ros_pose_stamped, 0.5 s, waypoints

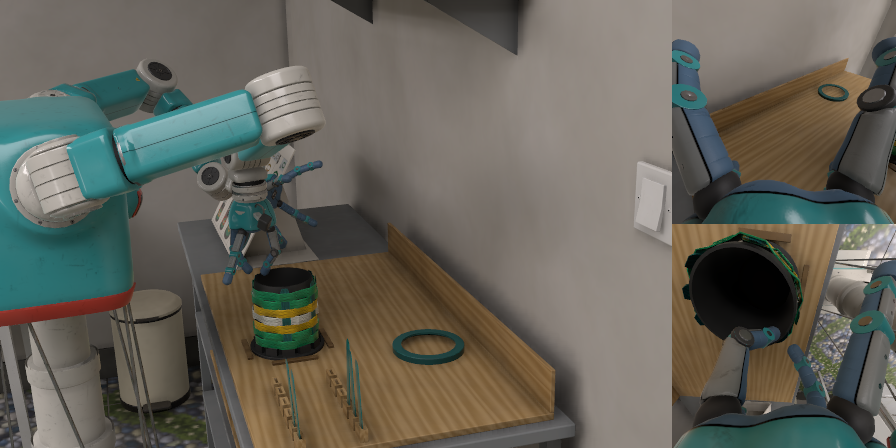R 343 -86 972, 1 0 -100, -71 71 -1, 17, tips 0 -15 123, 95 0 110, 0 15 124, -97 0 108. L 511 141 1012, 70 -70 -14, -43 -57 70, 126, tips 0 94 109, 92 0 111, 0 -94 110, -95 0 109. Base. Camera -1 -1533 1492, 31 91 -29, 94 -34 -4
right_pose: {position: {x: 0.3433, y: -0.0856, z: 0.9724}, orientation: {x: -0.384, y: 0.923, z: -0.004, w: 0.004}}
right_gripper: {position: 0.0168}
right_thumb: {thumb_x: 0.0000, thumb_y: -0.0152, thumb_z: 0.1233}
right_index: {index_x: 0.0948, index_y: 0.0000, index_z: 0.1099}
right_middle: {middle_x: 0.0000, middle_y: 0.0150, middle_z: 0.1236}
right_ring: {ring_x: -0.0965, ring_y: 0.0000, ring_z: 0.1083}
left_pose: {position: {x: 0.5108, y: 0.1411, z: 1.0118}, orientation: {x: 0.756, y: -0.004, z: 0.463, w: 0.463}}
left_gripper: {position: 0.1261}
left_thumb: {thumb_x: 0.0000, thumb_y: 0.0938, thumb_z: 0.1087}
left_index: {index_x: 0.0921, index_y: 0.0000, index_z: 0.1105}
left_middle: {middle_x: 0.0000, middle_y: -0.0937, middle_z: 0.1095}
left_ring: {ring_x: -0.0946, ring_y: 0.0000, ring_z: 0.1090}
base: {forward: 0.0000, left: 0.0000, turn_left: 0.000}

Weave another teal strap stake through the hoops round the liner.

right_pose: {position: {x: 0.3465, y: -0.1055, z: 0.9969}, orientation: {x: -0.384, y: 0.923, z: -0.003, w: 0.005}}
right_gripper: {position: 0.0174}
right_thumb: {thumb_x: 0.0000, thumb_y: -0.0160, thumb_z: 0.1233}
right_index: {index_x: 0.0965, index_y: 0.0000, index_z: 0.1080}
right_middle: {middle_x: 0.0000, middle_y: 0.0152, middle_z: 0.1237}
right_ring: {ring_x: -0.0962, ring_y: 0.0000, ring_z: 0.1088}
left_pose: {position: {x: 0.5097, y: 0.1403, z: 1.0122}, orientation: {x: 0.759, y: -0.004, z: 0.461, w: 0.460}}
left_thumb: {thumb_x: 0.0000, thumb_y: 0.0933, thumb_z: 0.1088}
left_index: {index_x: 0.0938, index_y: 0.0000, index_z: 0.1092}
left_middle: {middle_x: 0.0000, middle_y: -0.0940, middle_z: 0.1092}
left_ring: {ring_x: -0.0940, ring_y: 0.0000, ring_z: 0.1090}
base: {forward: -0.0005, left: 0.0000, turn_left: -0.001}
